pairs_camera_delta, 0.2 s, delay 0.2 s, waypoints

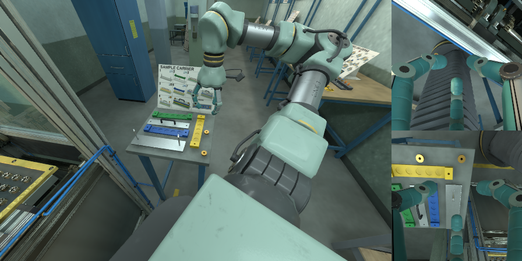R 52 -94 499, 0 72 69, -61 55 -57, 60, tips 0 -38 146, 33 19 146, -33 19 146. L -545 402 22, 0 72 70, -81 -41 42, 32, tips 0 24 147, 21 -12 146, -21 -12 146. Base. Head -53 44. Camera 571, 0 -72 -70

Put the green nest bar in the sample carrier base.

R: position x=+1 y=+0 z=-1 rotation rx=+0.0 ry=+0.0 rz=+0.0 grip=-1 thumb thumb_x=+0 thumb_y=+0 thumb_z=+0 index index_x=+0 index_y=+0 index_z=+0 middle middle_x=+0 middle_y=+0 middle_z=+0 | L: position x=+1 y=+0 z=-1 rotation rx=+0.0 ry=-0.1 rz=+0.1 grip=+1 thumb thumb_x=+0 thumb_y=+0 thumb_z=+0 index index_x=+0 index_y=+0 index_z=+0 middle middle_x=+0 middle_y=+0 middle_z=+0 | base forward=+28 left=-3 turn_left=-6.6
